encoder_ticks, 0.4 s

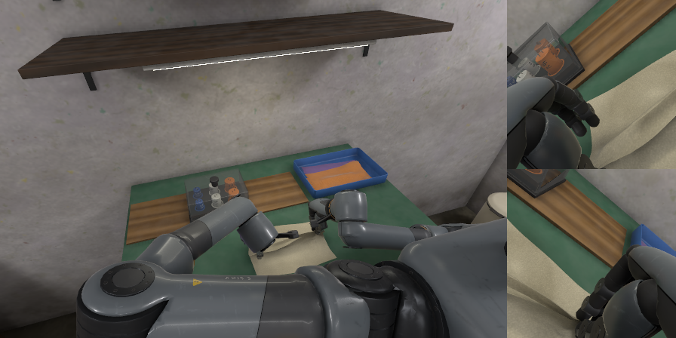R joints 35 12 -64 116 0 -106 74, 442 83 57, 2 1 -100, 100 0 2, 0, tips 17 32 123, 23 46 123, 6 43 123, -14 43 57. L joints 62 107 -81 133 -128 40 -116, 436 278 43, 2 0 -100, -100 0 -2, 49, tips 17 -14 124, 27 -80 125, 6 -80 125, -13 -40 67. Torso joints 586. Base. Camera -55 386 715, 78 -18 -61, -25 -97 -4
2447,2189,1322,3373,2049,838,2892,0,17,32,123,23,46,123,6,43,123,-14,43,57,2750,3266,1132,3563,594,2505,734,49,17,-14,124,27,-80,125,6,-80,125,-13,-40,67,586,0,0,2048

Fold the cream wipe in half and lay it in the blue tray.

2447,2189,1322,3373,2049,838,2892,0,20,56,114,22,34,118,6,35,118,-13,43,57,2740,3256,1129,3570,565,2509,760,48,17,-14,124,27,-80,125,6,-79,125,-13,-40,67,586,0,0,2048
